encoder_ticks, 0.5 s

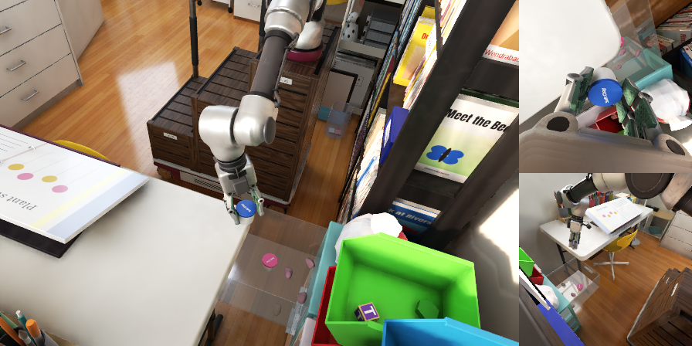R joints 85 65 52 19 61 -42, 332 -838 801, 29 -4 -96, 76 61 21, 50. Camera 473 -1341 1492, -16 67 -73, 94 33 9
3016,2785,2642,2268,2737,1571,50

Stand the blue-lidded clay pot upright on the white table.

3065,2824,2606,2182,2601,2117,38
